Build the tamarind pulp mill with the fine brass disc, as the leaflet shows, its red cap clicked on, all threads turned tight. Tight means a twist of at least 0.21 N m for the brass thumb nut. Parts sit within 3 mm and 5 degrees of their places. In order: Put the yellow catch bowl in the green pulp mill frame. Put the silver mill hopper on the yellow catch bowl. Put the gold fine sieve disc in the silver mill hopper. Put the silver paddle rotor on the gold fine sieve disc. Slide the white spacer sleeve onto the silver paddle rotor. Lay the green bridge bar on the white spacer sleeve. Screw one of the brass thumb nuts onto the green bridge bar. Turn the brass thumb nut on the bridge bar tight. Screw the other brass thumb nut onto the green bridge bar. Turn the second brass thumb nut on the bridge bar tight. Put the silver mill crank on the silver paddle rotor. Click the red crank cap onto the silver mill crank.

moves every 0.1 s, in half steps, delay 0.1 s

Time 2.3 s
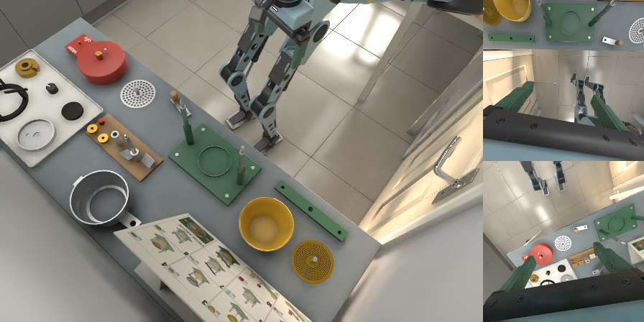C565 R457628423500600500561500421110e429594492 L525639383500600500440499580110e601596379

hold
R501492502 L500492500e503488505
R503474501498500501500e501498493 L503476501498500501500e508464514
R504454503e504490491 L504458503497500504500e511438524
R504446503499500503500e512474496 L504446503e510424527
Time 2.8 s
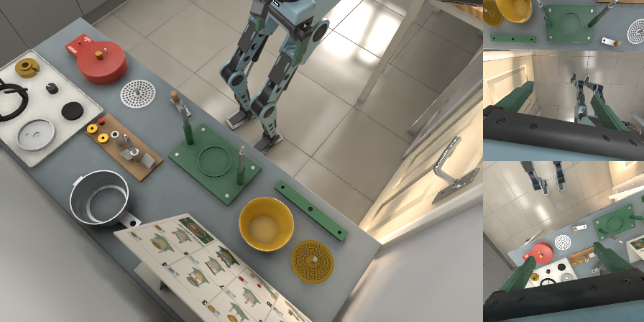C565 R457623424500600499561500421110e429593492 L525635383499600499440500580110e602592381

R502444504499500503500e518466499 L503444501e505420527
R501452502e519466501 L502452499500500500500e503426523
R499462498e521470505 L499462498e501432520
R498476496501500497500e522476504 L496474497e495436516
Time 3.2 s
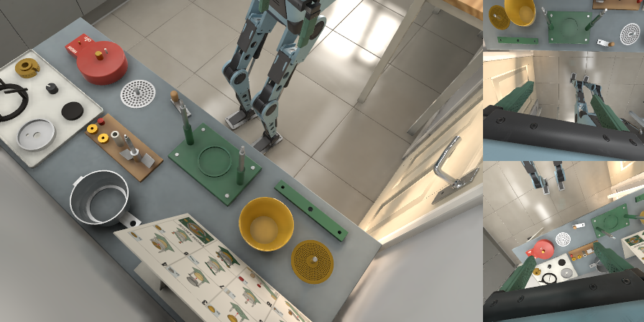C565 R458611424498600499561500421110e433586492 L526623384498600499440499580110e604576387

R493498495503500496500e515492503 L495492496503500496500e489450508
R493510495e505508497 L496506497
Re498510496
hold
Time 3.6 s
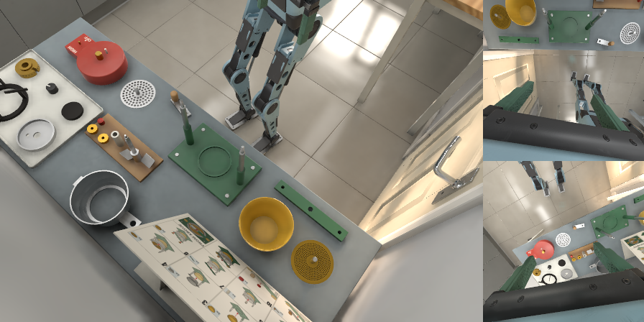C565 R457611423501600500561500421110e436584492 L525622383500600501440499580110e602565389

hold
L503496501
B502500504
B507502514
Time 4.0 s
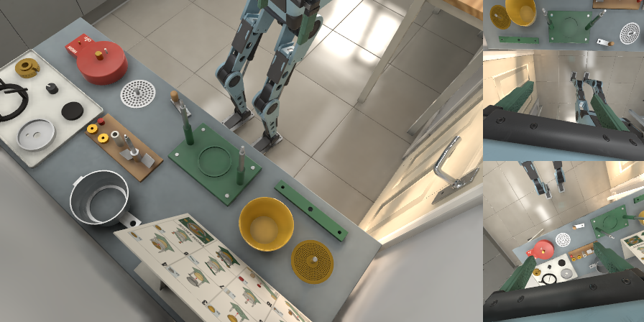C565 R457610423500600500561500421110e436584492 L525622383499600500440499580110e602566389

R499500498 B513504527
B519506540
B524507552
B529509561
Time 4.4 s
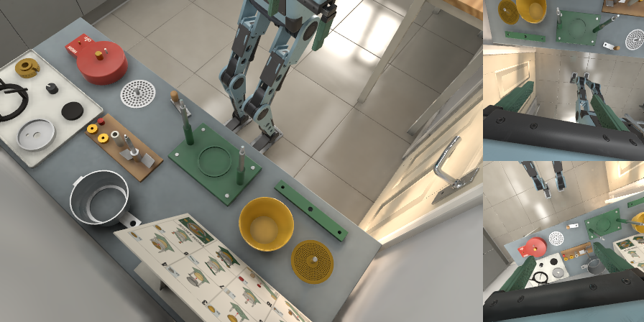C565 R461610411500600500568500427110e434584480 L533622377499600500432499574110e608566390

B532510568
B533511572
B534511573
B533511571
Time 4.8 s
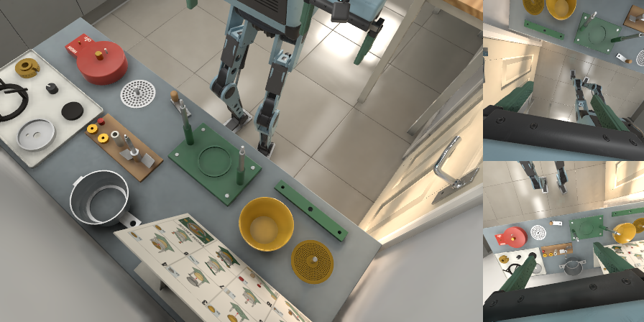C565 R473611385500600500582500443110e432584448 L550622367499600500418499558110e621566395

B531511567
B528509561
B524507552
B519506541
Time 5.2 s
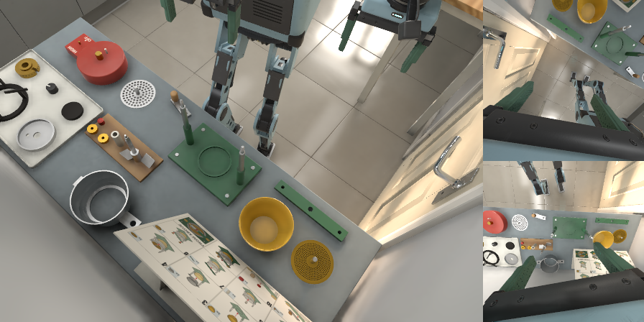C565 R490611363500600500592500461110e437584416 L569622361499600500409499540110e633566403

B513504528
B507502515
hold
hold
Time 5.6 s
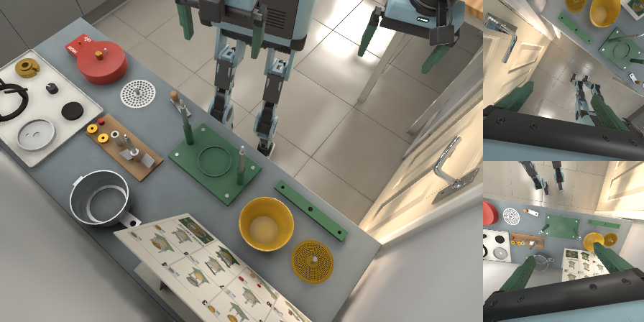C565 R497611356500600500595500468110e442584402 L576622360499600500406499533110e637566408

hold
hold
hold
R494506497500506500500 L500500500500500500460
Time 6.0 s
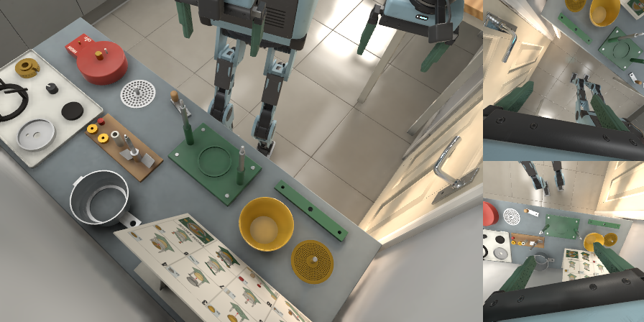C565 R497610357500600500595500468110e441584402 L576622360499600500406499534110e637566408

R486512499499514498494e480496506 L500500500500500500460
R476520497498522496500e467492511 L500500500500500500460
R468526495498528496490e460492515 L500500500500500500460
R464532492498532496500e457494516 L500500500500500500463
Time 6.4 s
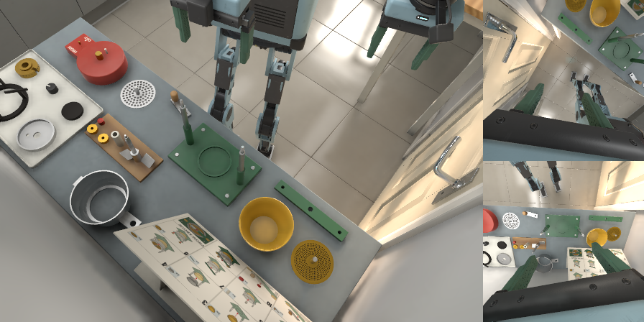C565 R493614356501600499590498456099e437584404 L576622360499600500406499534070e637566408

R461532491497534495496e455492517
R460534492497534495500e456502515
R460532492498534496495
R461530491496534497500
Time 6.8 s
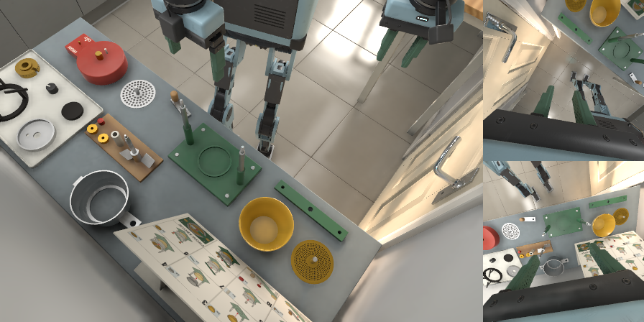C565 R484621354504600497575495434090e428583407 L576622360499600500406499534036e637566408

R461534491496534497496
R461534491495536496500
R460534492495536496495
R459534490496534497500
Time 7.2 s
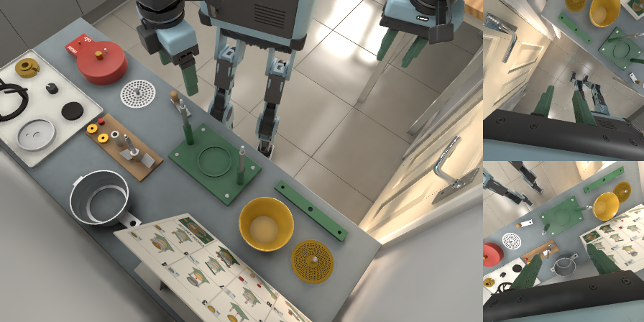C565 R476629352505600492554491417081e419586410 L576622360499600500406499534036e637566408

R460532490496534497496
R461532491495534498500
R460534492495534498495
R459534490496534500500
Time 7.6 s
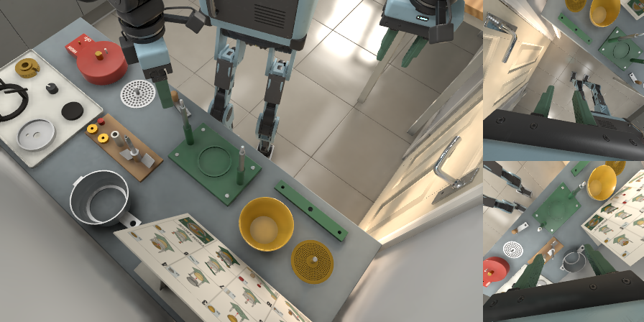C565 R467636350504599487530487406072e412590412 L576622360499600500406499534036e637566408

R459534490496536500496
R461532491495534498500
R460532492496534500495
R460532492496534500500e483504511
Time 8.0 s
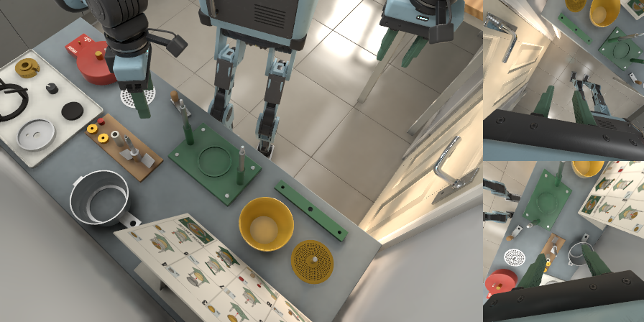C565 R458644348501599483504483401063e407593415 L576622360499600500406499534036e637566408

R457534491494534501496
R457532491494536501500
R460532492496536500495
R460534492496534502500
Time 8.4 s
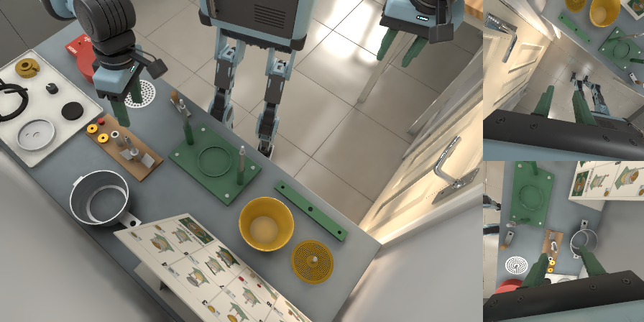C565 R448651346495598480477479405054e403595418 L576622360499600500406499534036e637566408

R457534491495534503496
R457532491495534503500
R458532493495534503495
R458532493495536503500
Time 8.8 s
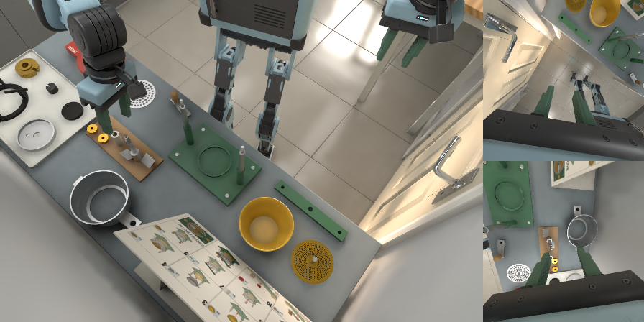C565 R439659345488597479454476415045e401598419 L576622360499600500406499534036e637566408

R458534493496536502496
R458536493496534502500
R458540493496534505496
R459552495496534505500
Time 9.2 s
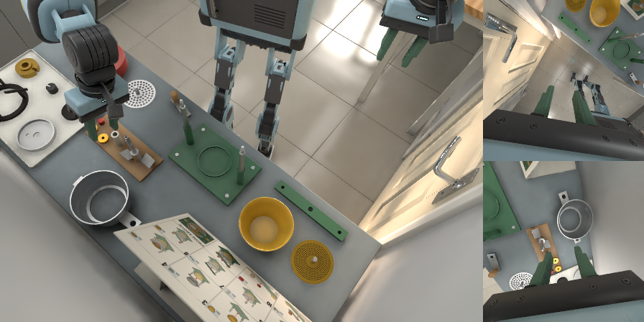C565 R429666343481596480433472431037e400602419 L576622360499600500406499534036e637566408

R463566495497530504500
R475580495499520503500e508534489
R487584498498510501500e510536488
R496568500498504501500
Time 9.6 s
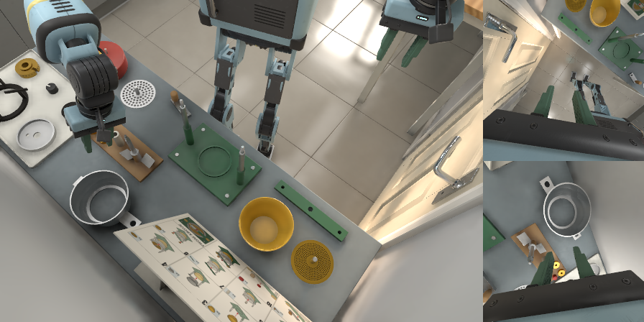C565 R423682342475595483422470446037e401608417 L576622360499600500406499534036e637566408

R498546501
R500522500
hold
hold
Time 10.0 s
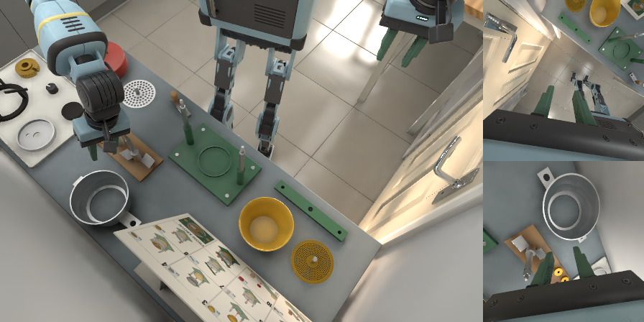C565 R422691342474595483421469447037e402614416 L576622360499600500406499534036e637566408

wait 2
L502500499
L506502494499500503500
L513504491498502505500e513514507
L520506487497502506500e516516509
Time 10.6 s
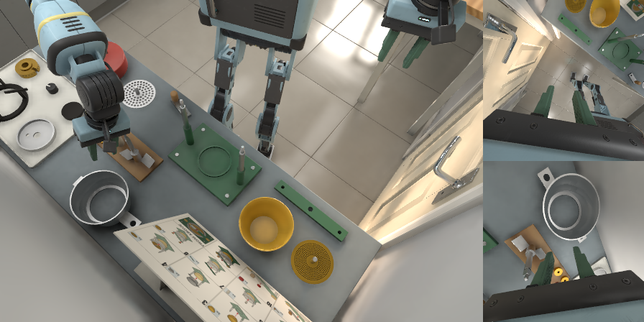C565 R422691342474595483421469447037e402614416 L577622360498600500406498534036e638567408

L525508482497502506500e521522509
L528510480496504509500e523528508
L530516479497504511500e528538510
L532518476495506512500e528542510
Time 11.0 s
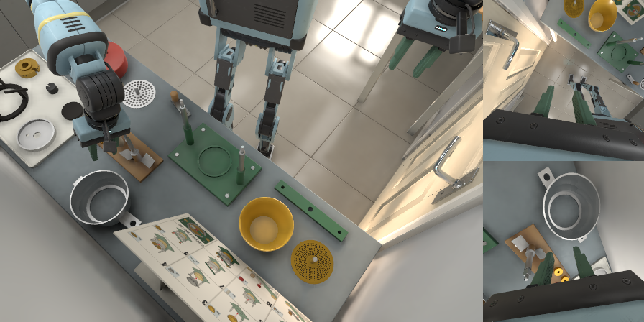C565 R422691342474595483421469447037e402614416 L582624356491600497407493536036e643572410

L534526475495508512500e526546506
L533532473496510514500e528552505
L531538472496512514500e526558502
L528546471495514512500
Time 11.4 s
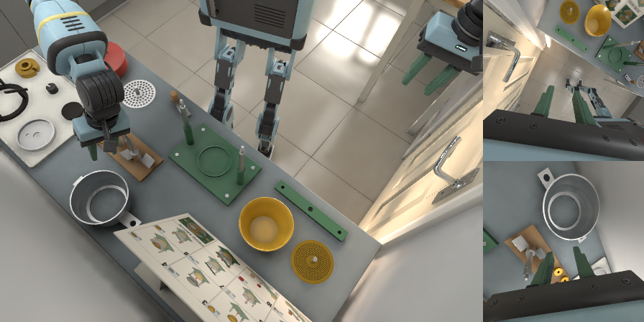C565 R422690342474595483421469447037e401613416 L590630350481598495411485543036e649582412

L521554471493518513500
L511558469493520513500e517572489
L502564470493522513500e509576479
L490570469492526511500e501574472
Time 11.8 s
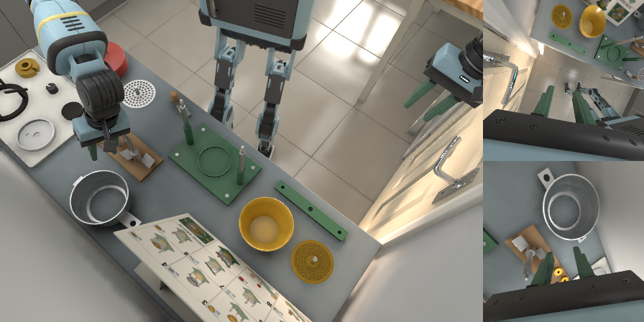C565 R422690342474595483421469447037e401613416 L593642343470595494420478555036e653597410

L479572468491530509500e497572465
L466572471492534506500
L454568470489538506500e481564456
L445574473490540503500e474560451
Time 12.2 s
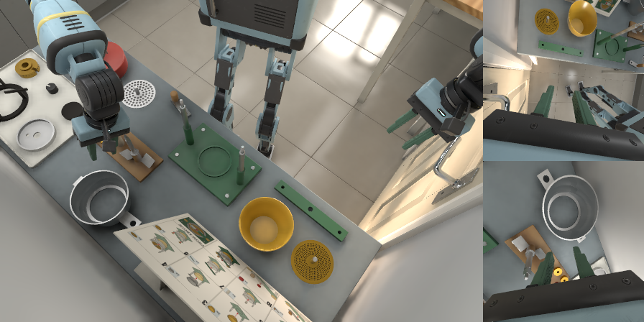C565 R422690342474595482421469447037e401613416 L587658336462592496437477575036e652614403

L437562470488542502500e467550447
L429558474487544500500e461542444
L424554477485546497500e455534442
L422548478484546495500e451526442
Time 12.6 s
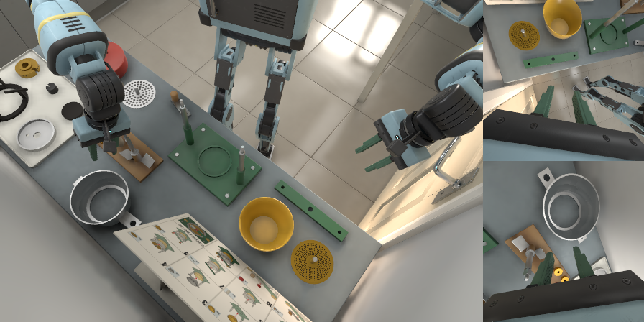C565 R422691342474595483421469447037e402613416 L573672330460592501466484593036e645625391

L423542480483548493500e449518443
L427538482481548490500e447510444
L430530483480546488500e447502447
L434520483480544488500e447494451
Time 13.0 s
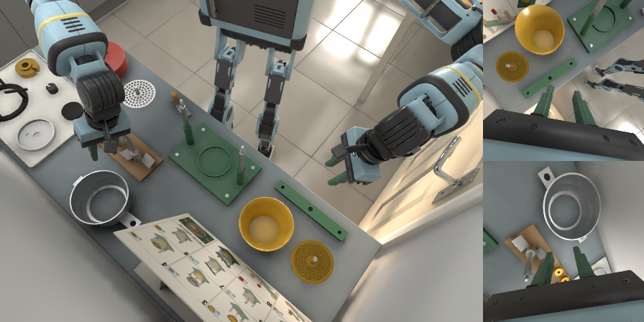C565 R422691342474595483421469446037e401614416 L556681326466594502502499600036e634630378

L441518484482544487500e447488456
L450514484483540486500e450484461
L455510483483538486500e453482466
L462508484483534486500e457482471
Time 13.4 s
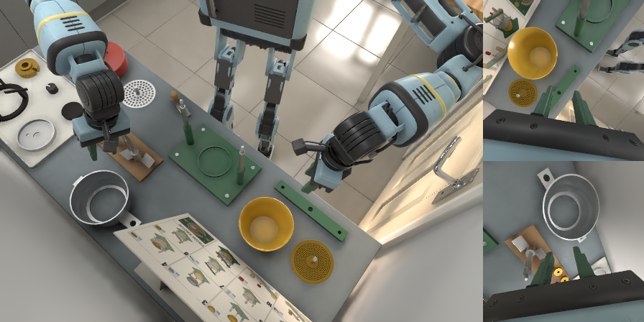C565 R422690342474595483421469447037e401613416 L543684322476597498534511593036e622627368

L467504486483530486500e462480475
L475502486486526487500e466482479
L479500486487524489500e471484484
L485500490491520491500e477486487
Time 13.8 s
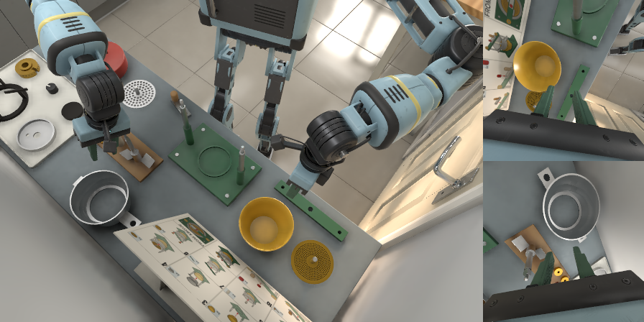C565 R422690342474595483421469447037e401614416 L536685319485598491555516582036e613623362

L489498492494514492500e482488492
L492498493495508496500e487492493
L495498496496504497500e494494497
hold
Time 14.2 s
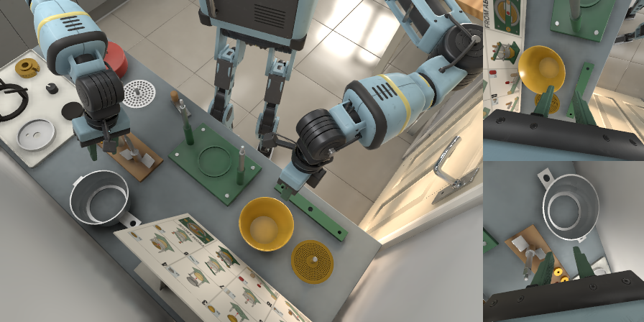C565 R422690342474595483421469447037e401613416 L534685318488599487564517575036e609621360

hold
hold
L500504500
L499518498
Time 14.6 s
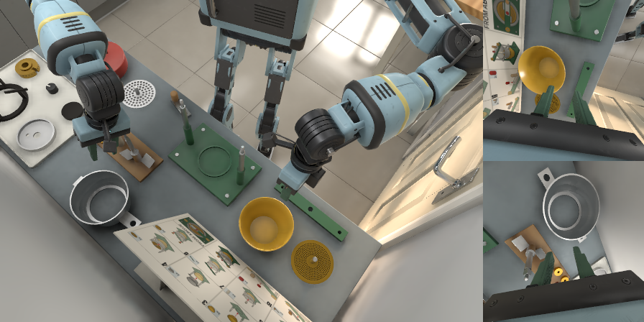C565 R422690342474595483421469447037e401614416 L534685318489598487564517575036e608621360

L496536497501500502500
L494552497
L494560497501502502500
L495550496
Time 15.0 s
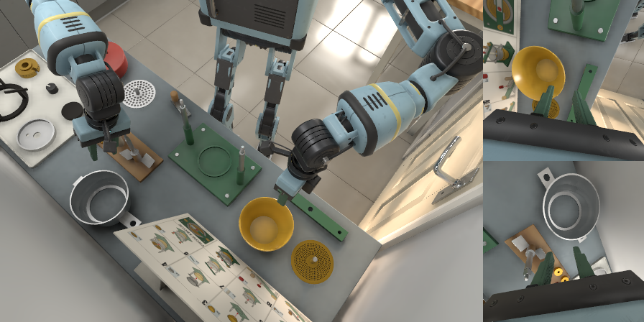C565 R422691342474595483421469447037e401614416 L533694317488598487564517575036e607624360

L495534496
L495532496
L498538496
L495538496
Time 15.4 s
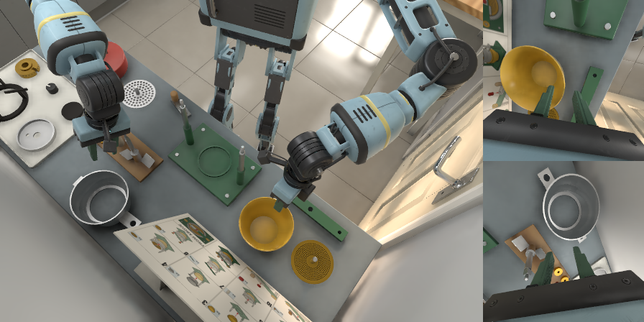C565 R422690342474595483421469447037e401613416 L532703316487598488564517575036e604629360

L495530496
L499518498
hold
hold
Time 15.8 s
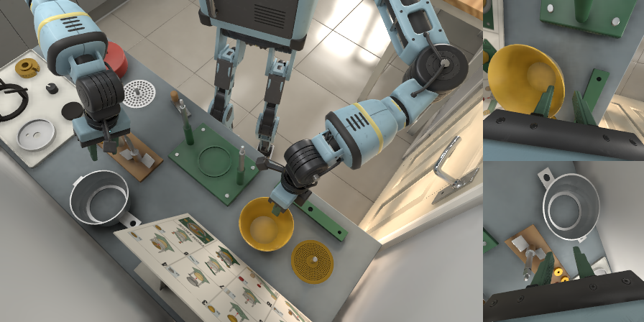C565 R422690342474595483421469447037e401614416 L531708315487598488564518575036e602632360

L500500500500500500493
hold
hold
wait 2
L498500501500500500493
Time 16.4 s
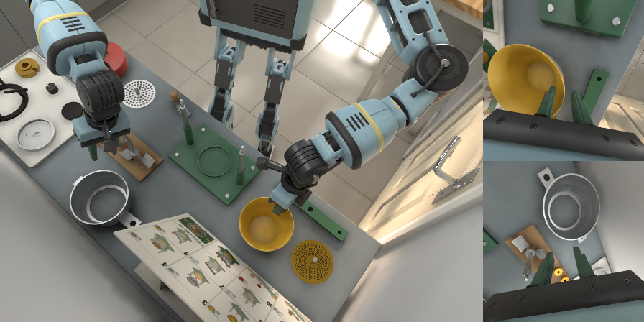C565 R422690342474595483421469447037e401614416 L531708315487598488564518575029e602632360

hold
L500500500500500500493
hold
L500500500500500500494
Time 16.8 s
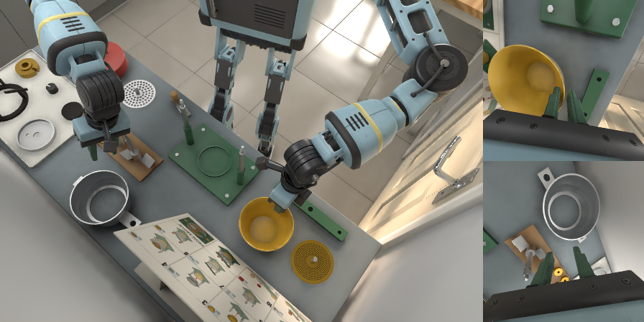C565 R422690342474595483421469447037e401614416 L531708315487598488564518575015e602632359

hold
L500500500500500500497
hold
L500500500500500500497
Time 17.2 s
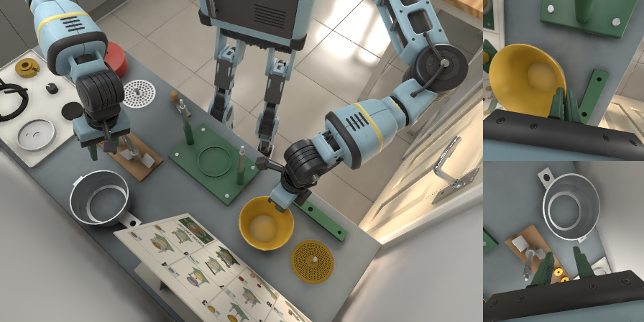C565 R422690342474595483421469447037e401614416 L531708315487598488564518575004e602632359

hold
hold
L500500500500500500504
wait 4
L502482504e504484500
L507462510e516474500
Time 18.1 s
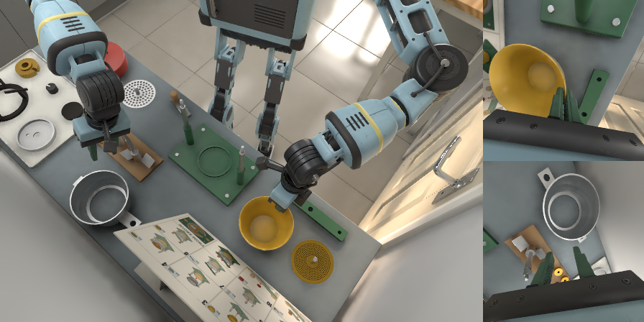C565 R422691342474595483421469447037e401614416 L531708316487598488564518575004e602632360

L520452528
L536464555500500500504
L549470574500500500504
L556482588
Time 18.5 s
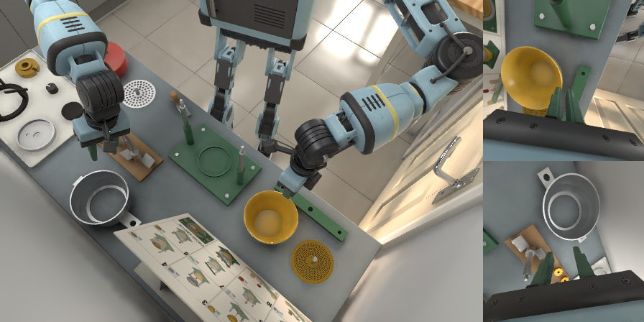C565 R422690342474595483421469447037e401614416 L537699324487598487564518574006e610627362

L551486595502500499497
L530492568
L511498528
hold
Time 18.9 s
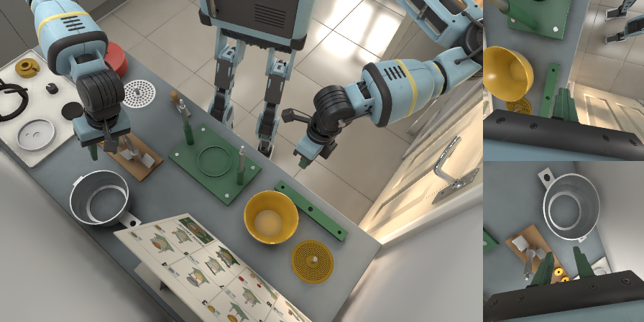C565 R422690342474595483421469447037e401614416 L546696340488598487564518574000e624625370

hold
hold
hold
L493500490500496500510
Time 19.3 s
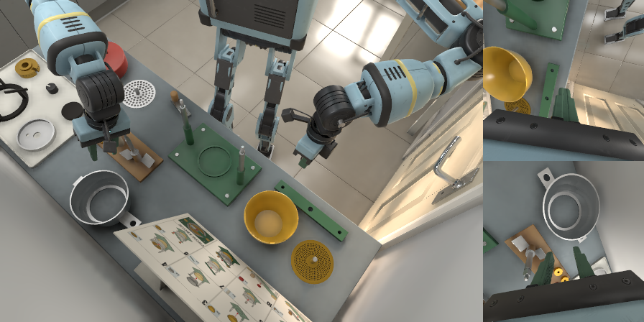C565 R422690342474595483421469447037e401614416 L546696340488598487564518574000e625625370

L481502478500490500519
L469504464500482500500
L458504452499478498516
L456504448497476499500
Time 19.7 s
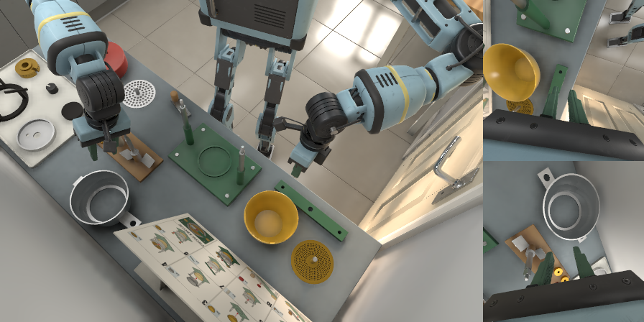C565 R422690342474595483421469447037e401614416 L541697334489598486557517581025e620626367

L460504451497478499505
L469502462499482498500
L478500476500488500500
hold
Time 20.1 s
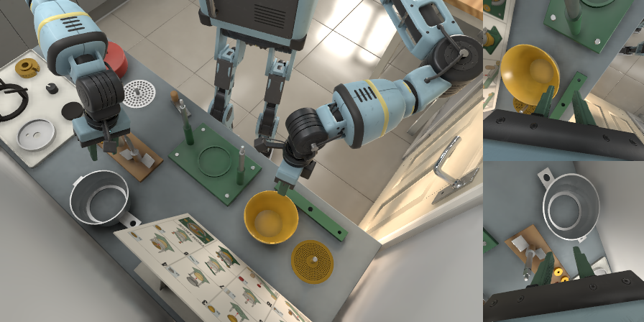C565 R422691342474595483421469447037e401614416 L533698325493599485544517588035e609628361

L499500498
hold
hold
L499514494
L497526490499500503500
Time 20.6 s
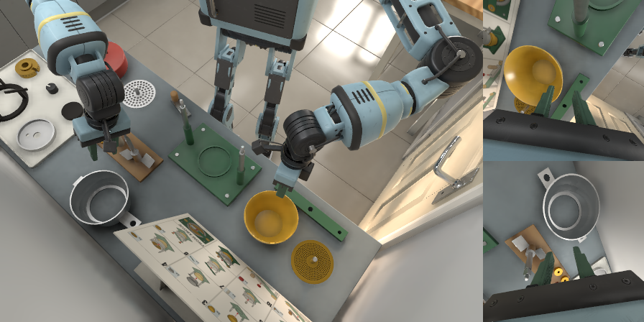C565 R422690342474595483421469447037e401614416 L532698324492599485543517589035e607628361

L497534490
L498536492e487510498
L497534495
L497526495
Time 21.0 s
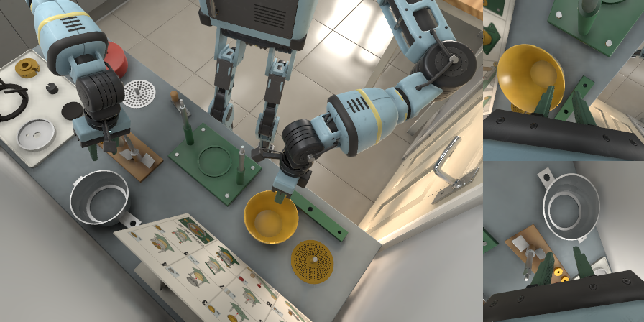C565 R422690342474595483421469447037e401614416 L531705322491598485543518589035e605631360

L499516498
hold
hold
L500500500500500500493
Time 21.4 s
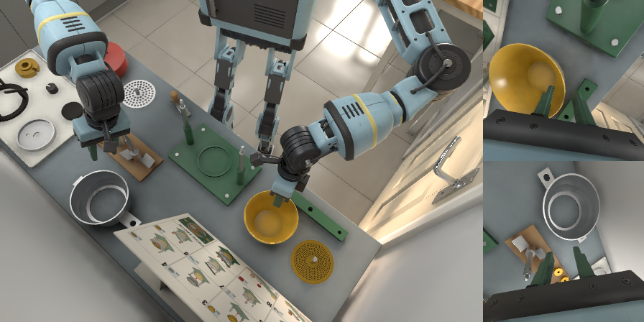C565 R422690342474595483421469447037e402614416 L531708321491598484543518589035e604633360

hold
L498500501500500500493
hold
L500500500500500500493
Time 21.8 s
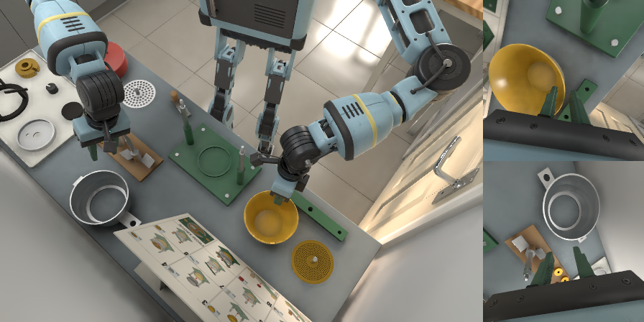C565 R422691342474595483421469447037e402613416 L531708322491598484543518589023e604633360

hold
L500500500500500500494
hold
L500500500500500500497
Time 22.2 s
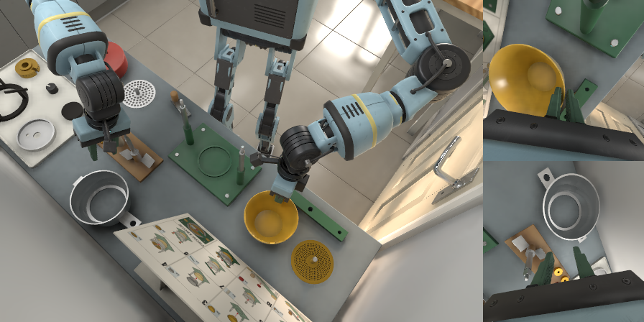C565 R422690342474595483421469447037e402613416 L531708322491598484543518589010e604633360

hold
L500500500500500500497
hold
hold
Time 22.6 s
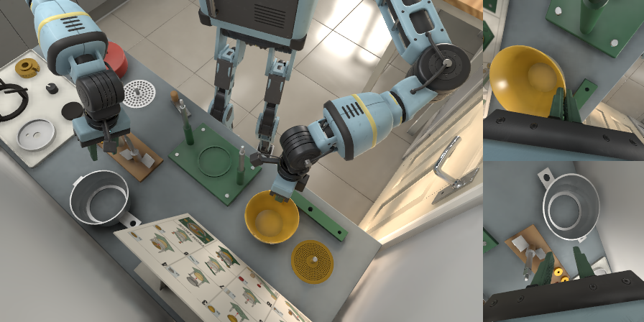C565 R422690342474595483421469447037e402613416 L531708322491598484543518589004e604633360

L500500500500500500504
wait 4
L503482501
L506464508
L519454524500504500500
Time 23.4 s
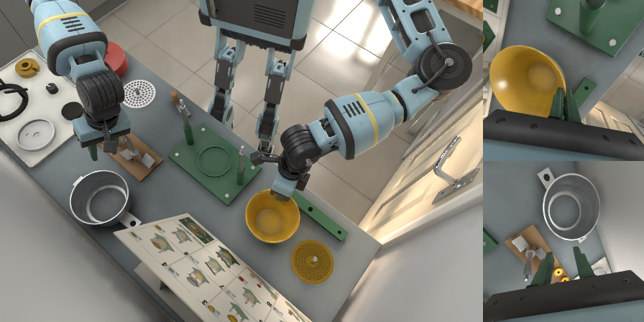C565 R422691342474595483421469447037e402614416 L531706322491598485543518589004e604632360

L538458545500508500500
L552468563500512500500
L559480577500514500500
L552486588500516500500
